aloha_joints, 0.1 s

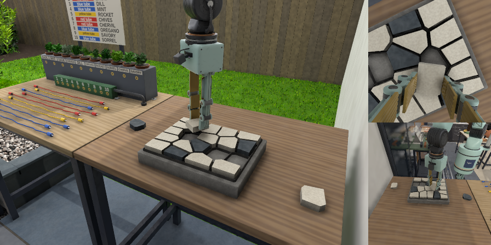R joints 38 44 104 2 32 -7, 642 -469 118, 1 2 -100, 54 84 2, 51. Torso joints 222. Camera -16 -826 472, 76 48 -44, 53 -85 -2
[0.663, 0.777, 1.810, 0.037, 0.563, -0.117, 0.29, 0.222]

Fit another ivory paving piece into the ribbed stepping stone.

[0.732, 0.795, 1.763, 0.003, 0.588, -0.359, 0.24, 0.222]
